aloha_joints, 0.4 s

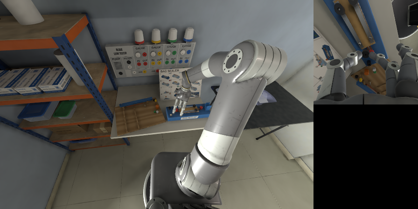R joints 25 29 25 111 -31 50 -160, 562 -31 988, 0 0 -100, -93 38 0, 18, tips 0 -23 175, 30 94 176, 0 19 177, -30 94 177. Torso joints 820. Base. Camera 15 157 1683, 61 1 -79, 2 -100 0
[0.428, 0.514, 0.441, 1.940, -0.537, 0.877, -2.794, 0.12, 0.000, -0.023, 0.175, 0.030, 0.094, 0.176, 0.000, 0.019, 0.177, -0.030, 0.094, 0.177, 0.820, 0.000, 0.000, 0.000]

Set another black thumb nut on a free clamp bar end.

[0.449, 0.565, 0.419, 1.905, -0.548, 0.849, -2.802, 0.02, 0.000, -0.016, 0.173, 0.030, 0.094, 0.176, 0.000, 0.010, 0.174, -0.030, 0.094, 0.177, 0.821, 0.000, 0.000, 0.000]
